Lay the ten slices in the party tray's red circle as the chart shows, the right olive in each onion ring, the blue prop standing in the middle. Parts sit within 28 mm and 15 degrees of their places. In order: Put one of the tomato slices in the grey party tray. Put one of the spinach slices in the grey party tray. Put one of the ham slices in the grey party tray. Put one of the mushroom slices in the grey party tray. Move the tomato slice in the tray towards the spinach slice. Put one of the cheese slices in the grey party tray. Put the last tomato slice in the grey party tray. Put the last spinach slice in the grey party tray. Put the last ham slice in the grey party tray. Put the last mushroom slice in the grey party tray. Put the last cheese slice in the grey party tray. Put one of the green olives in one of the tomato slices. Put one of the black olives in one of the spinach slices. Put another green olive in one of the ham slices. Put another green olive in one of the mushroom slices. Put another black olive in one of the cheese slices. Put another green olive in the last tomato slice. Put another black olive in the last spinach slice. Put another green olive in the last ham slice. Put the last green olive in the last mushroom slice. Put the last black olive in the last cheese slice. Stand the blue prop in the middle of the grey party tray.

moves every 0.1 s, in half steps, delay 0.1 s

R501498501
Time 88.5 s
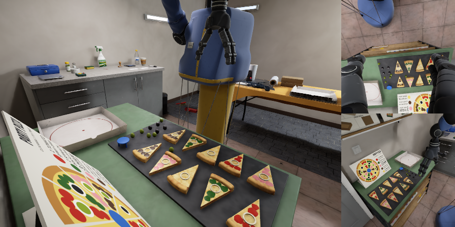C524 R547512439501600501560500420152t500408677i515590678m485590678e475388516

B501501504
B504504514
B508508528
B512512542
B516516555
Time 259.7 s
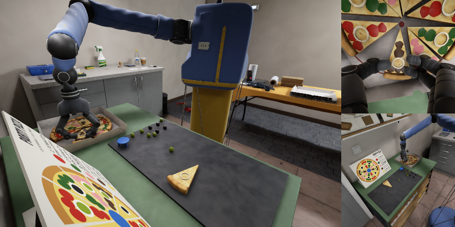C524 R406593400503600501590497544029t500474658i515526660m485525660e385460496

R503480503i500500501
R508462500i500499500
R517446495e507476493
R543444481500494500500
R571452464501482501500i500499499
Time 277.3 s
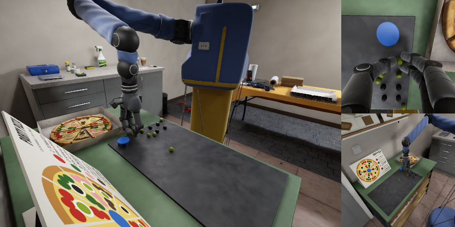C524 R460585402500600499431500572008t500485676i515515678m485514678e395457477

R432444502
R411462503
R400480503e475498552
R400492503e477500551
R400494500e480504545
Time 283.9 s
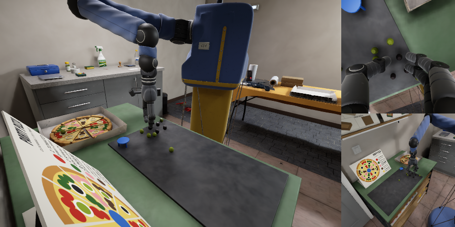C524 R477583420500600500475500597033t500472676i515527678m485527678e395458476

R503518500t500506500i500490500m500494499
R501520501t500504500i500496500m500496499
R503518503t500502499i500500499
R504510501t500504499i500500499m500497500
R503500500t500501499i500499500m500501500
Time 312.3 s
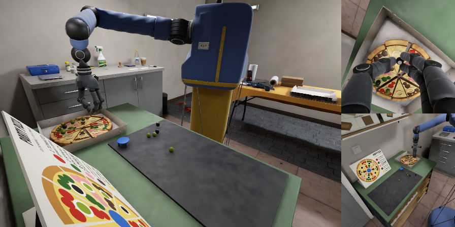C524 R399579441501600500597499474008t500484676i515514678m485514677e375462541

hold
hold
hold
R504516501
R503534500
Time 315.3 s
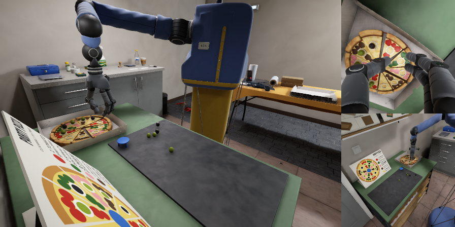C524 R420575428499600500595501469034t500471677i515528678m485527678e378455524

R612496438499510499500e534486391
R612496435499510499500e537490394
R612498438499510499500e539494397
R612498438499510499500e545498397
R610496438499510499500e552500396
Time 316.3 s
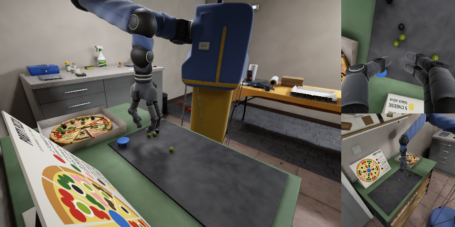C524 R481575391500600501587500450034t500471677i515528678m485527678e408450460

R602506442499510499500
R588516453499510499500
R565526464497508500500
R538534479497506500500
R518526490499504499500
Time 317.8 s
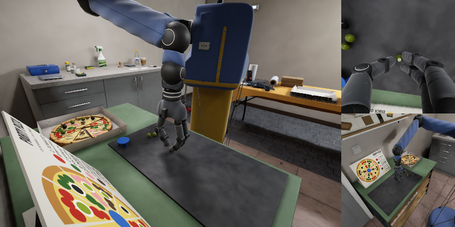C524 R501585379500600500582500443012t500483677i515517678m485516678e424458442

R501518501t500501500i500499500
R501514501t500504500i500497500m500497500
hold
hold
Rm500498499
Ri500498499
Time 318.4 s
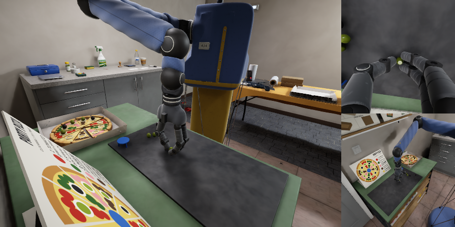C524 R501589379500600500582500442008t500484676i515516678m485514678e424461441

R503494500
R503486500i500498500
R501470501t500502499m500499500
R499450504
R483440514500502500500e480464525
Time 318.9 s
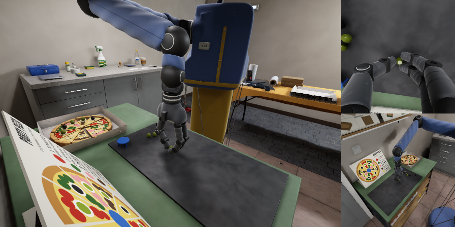C524 R501586379500600500582500442008t500484676i515515678m485514677e424459442

R456438529500504500500e457464548
R430452546501506499500e437476567
R412472556501508499500e430488577
R405488560501510501500e428498581
R406496558501510501500e430506583
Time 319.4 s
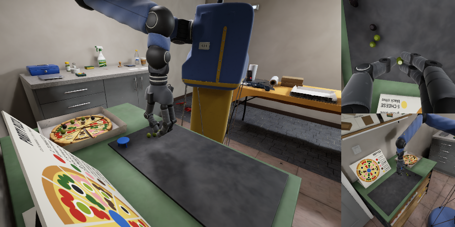C524 R487574387501600500579499439008t500485676i515515678m485514678e411451456

R406498558501510501500e433508586
R405498560501512501500e437506590
R406498561501512501500e440510593
R407496560501510501500e444512594
R405496560501510501500e447508600
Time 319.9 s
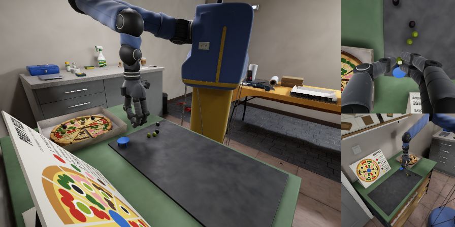C524 R462574403500600500573500431008t500485676i515515678m485514678e394452480

R405498560501510501500e451512601
R406498558501510501500e456514599
R407498560501510501500e461514600
R406498558501510501500e466518597
R407498560501510501500e469520600
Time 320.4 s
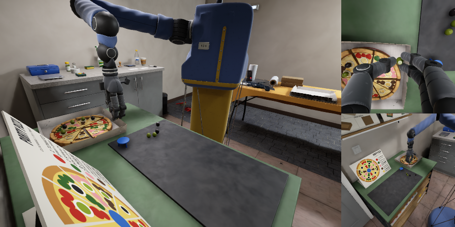C524 R436574419500600500566500425008t500485676i515515678m485514678e382455507

R410504557501512501500e475522592
R420512550501512501500e481524578
R439520538501510501500e485526559
R462528526500506503500e491522537
R483524514500504503500
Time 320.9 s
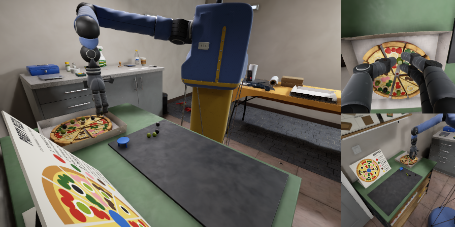C524 R412578434501600500558500419008t500484676i515515678m485514678e376461531

R496510504
hold
hold
hold
hold
R501516501
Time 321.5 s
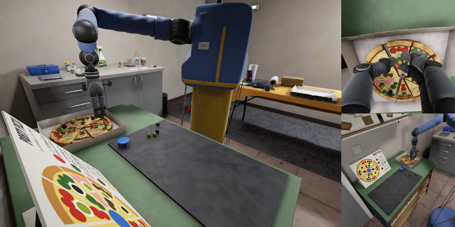C524 R411580435500600500557500418008t500484676i515515678m485514678e376462531

R500534500
R501534501
R503522500
hold
hold
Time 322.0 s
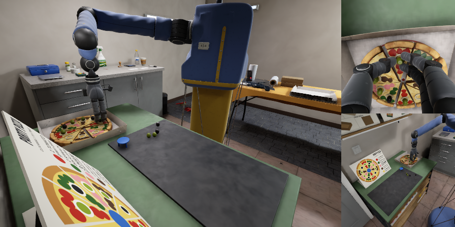C524 R411587435500600500557500418007t500484676i515515678m485514678e376465529

R501500501
hold
Rt500501500
Rm500499500
Rt500499500i500501500m500501500
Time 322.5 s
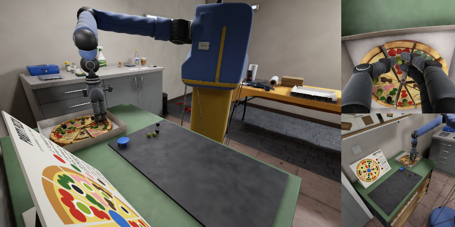C524 R411587435500600500557500418008t500484676i515514678m485514678e376465530

Rt500498500i500503500m500503500
Rt500496500i500504500m500504500
Ri500504500m500504500
Ri500504501m500504501
Ri500504501m500504501
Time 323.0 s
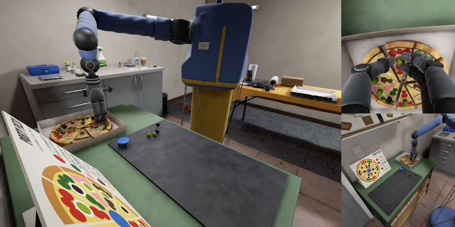C524 R411587435500600500557500418014t500480676i515517677m485517677e376465530

R503494500t500497500i500507501m500507501
R504484501t500492500i500509500m500514501
R504472501t500492500
R513456502m500505500e500482508
R525444500e503476500
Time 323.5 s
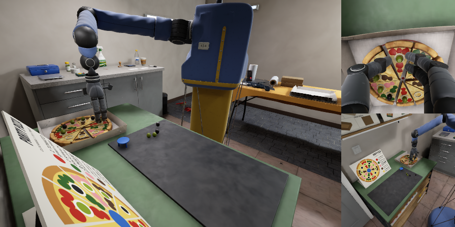C524 R411582435500600500557500418033t500472677i515527678m485529678e376463531

R559448498500504500500t500499500e506476483
R595466497501510499500e507484462
R616482496501516499500e511486445
R619492496500520500500e513490437
R619496496500524500500e518494427
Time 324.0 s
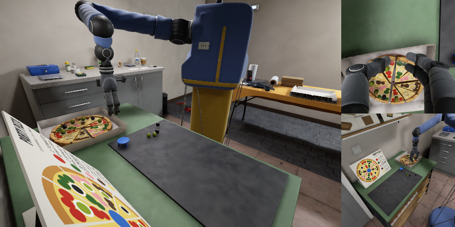C524 R431575434500600500550500413034t500471677i515528678m485528678e378458523

R619496496500524497500e522494422
R622498496500524497500e524490421
R620500497500524497500e531492414
R620500497501524499500e535496407
R616502496500522497500e541498410
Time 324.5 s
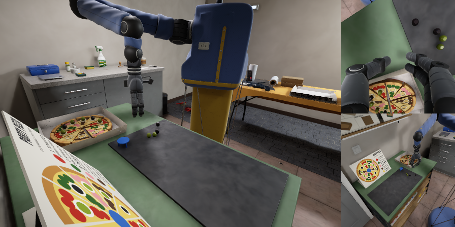C524 R462575432499600500529500404034t500471677i515528678m485528678e385454500

R608512496500522497500
R588522498499522499500
R561530499499520499500
R535532502500514497500
R514520500
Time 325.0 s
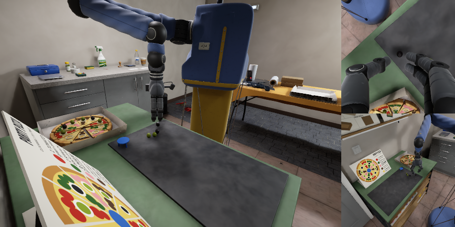C524 R484580431499600500510500401034t500471677i515528678m485528678e395456477

R504506501500502500500
R503498500
hold
hold
hold
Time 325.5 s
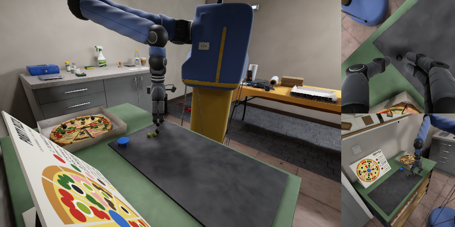C524 R485582431500600500509500400034t500471677i515528678m485528678e396458474

R499504501t500508500i500492500m500491500
R497512503t500512500i500489500m500488500
R499518504t500512500i500489500m500488500
R501520501t500502499i500498499m500498499
R503520500t500503499i500497499m500497499e499514499
R504518501t500501500i500500501m500499500e497510500
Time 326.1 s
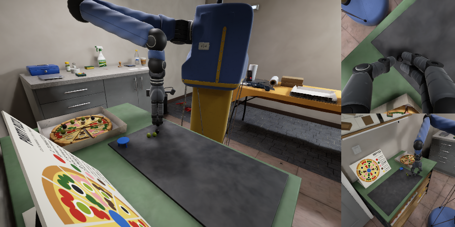C524 R485586431500600500509500400012t500483676i515517678m485517678e396461475

R503510503t500504500i500498500m500497500
hold
hold
Ri500498500m500498500
hold
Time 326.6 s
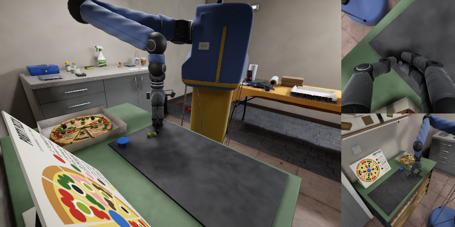C524 R485589431500600500509500400009t500485676i515517677m485516678e396462474

R501490501
R501478501t500502499m500498499
R500460500m500497499
R492444500
R465440495
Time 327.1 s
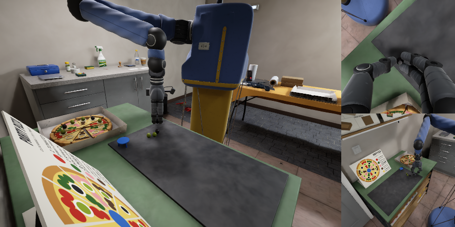C524 R484583431500600500509500400008t500485676i515516678m485515678e395460475

R434444489500502500500e464470575
R410464491e464462586
R398480490500504500500e469464583
R395492488e471488576
R396494485501504501500e470504572
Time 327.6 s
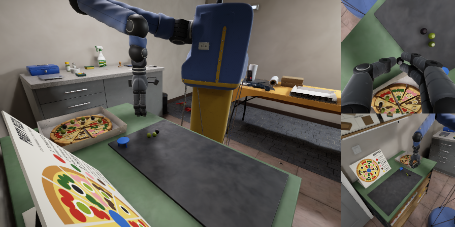C524 R463574429501600500506500400008t500485676i515516678m485515678e388450493

R394498486500504503500e472512569
R397496486499504501500e478516561
R398498488500504503500e478516555
R397500489500504503500e482514548
R405508489500504503500e485514539
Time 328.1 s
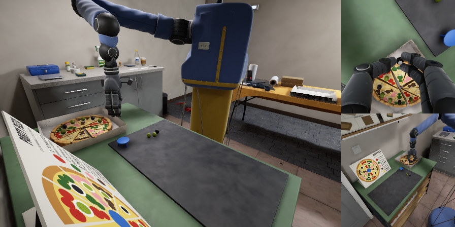C524 R435574425501600501503501400008t500485676i515516678m485515678e382452510

R418516491499504501500e490516530
R442526492
R468528495500502503500
R490516498
R500506500
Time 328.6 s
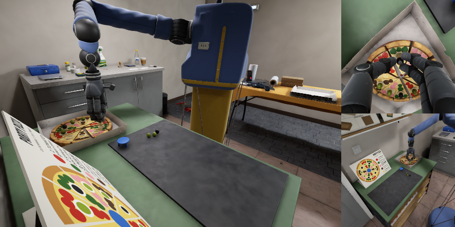C524 R418580423501600501500501400008t500485676i515516678m485515678e380456516

hold
R501496501499500501500
R501498501
R501516501
R501532501
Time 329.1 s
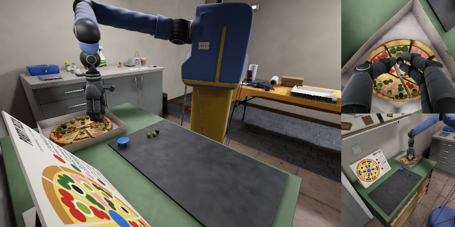C524 R418581423500600500500500400008t500485676i515516678m485515678e380456516

R501532501
R503520500
R504508501t500502500i500498499m500498499
hold
hold
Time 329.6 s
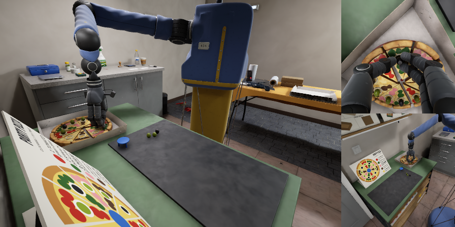C524 R418587423500600500500500400008t500485676i515515677m485514678e379460515

hold
Rt500502499i500499500m500499500
Rt500501500i500499500
Rt500499500i500501500m500501500
Rt500497500i500502500m500502500
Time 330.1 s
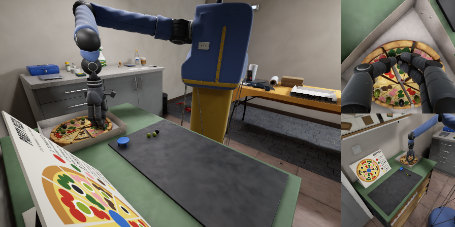C524 R418587423500600500500500400008t500485677i515515678m485515678e379460515

Rt500496500i500504500m500504500
Rt500496500i500504500m500504500
Ri500504500m500504500
R503494500t500496500i500506501m500505501
R503484500t500491500i500512501m500509501
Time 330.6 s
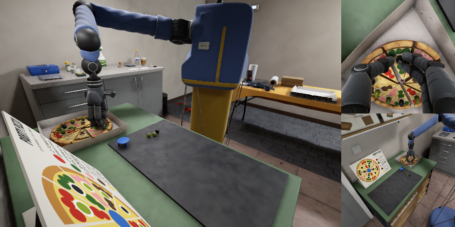C524 R418587423500600500500500400017t500480677i515519677m485519677e379460515

R504472501i500508501e501486504
R513456499m500506500
R524444493
R557448484
R589464474e520478441
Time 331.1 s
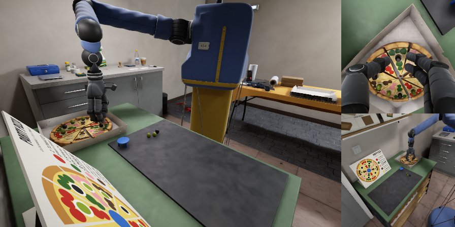C524 R421578422500600500500500400034t500471677i515527678m485527678e380456515

R611482467e528480420
R618490466e531484417
R616496467e533496414
R615498469e536498414
R616498467e542498411
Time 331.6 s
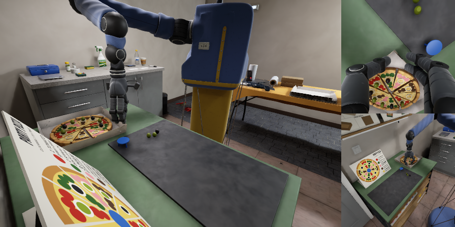C524 R449574413499600501500501400034t500471677i515528678m485527678e388450495

R615502469e546498413
R601512471e542506423
R587522477e538514433
R558530485e525520454
R531532492
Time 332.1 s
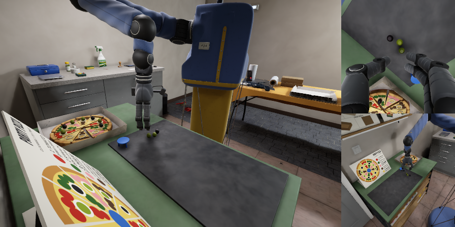C524 R475578405499600501500501400034t500471677i515528678m485527678e400450471

R513520499
R504506501499500499500
hold
hold
R500506500t500505500i500495500m500496500
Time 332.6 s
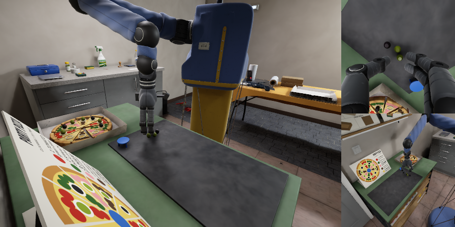C524 R478582404500600500500500400034t500471677i515528678m485527678e402453467

R497514500t500512500i500488500m500488500
R497520500t500512500i500487500m500488500
R500520500t500503499i500498499m500498499
R503520503t500504499i500497499m500497499
R503516503t500502500m500499500
